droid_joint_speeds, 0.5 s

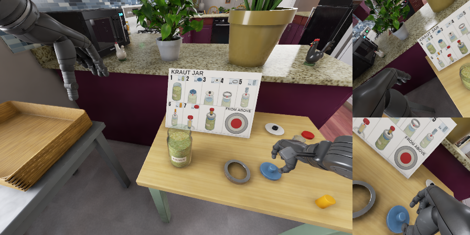R joints 98 73 -89 123 -125 64 -122, 509 -297 66, 0 0 -100, 100 0 0, 24, tips 15 20 124, 15 74 125, 6 43 74, -10 40 66, -22 39 59. L joints 130 56 -67 108 88 -104 50, 478 260 373, 0 0 -100, -100 0 0, 96, tips 15 12 123, 21 -106 124, 4 -106 125, -13 -107 122, -28 -104 102. Torso joints 131. Base. Camera 209 12 511, 75 12 -65, 13 -99 -3

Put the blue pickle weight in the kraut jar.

[-0.11, -0.03, -0.04, -0.02, -0.14, -0.07, 0.09, 0.74, 0.000, 0.000, 0.000, 0.000, 0.000, 0.000, 0.000, 0.000, 0.000, 0.000, 0.000, 0.000, 0.000, 0.000, 0.000, 0.00, 0.00, 0.00, 0.00, 0.00, 0.00, 0.00, 0.00, 0.000, 0.000, 0.000, 0.000, 0.000, 0.000, 0.000, 0.000, 0.000, 0.000, 0.000, 0.000, 0.000, 0.000, 0.000, 0.000, 0.000, 0.000, 0.000]
